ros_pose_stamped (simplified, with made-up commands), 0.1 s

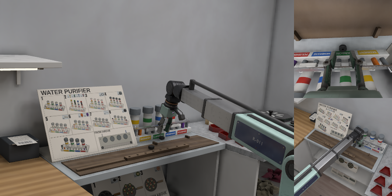R 871 -186 53, 28 0 -96, -1 100 0, 40. Base. Camera -327 943 495, 75 -64 -17, -64 -77 6
pose: {position: {x: 0.8707, y: -0.1859, z: 0.0531}, orientation: {x: -0.003, y: 0.990, z: 0.002, w: 0.140}}
gripper: {position: 0.0400}
base: {forward: 0.0000, left: 0.0000, turn_left: 0.000}

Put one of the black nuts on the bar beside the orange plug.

pose: {position: {x: 0.8711, y: -0.1862, z: 0.0483}, orientation: {x: -0.002, y: 0.990, z: 0.002, w: 0.140}}
base: {forward: 0.0001, left: 0.0000, turn_left: 0.000}
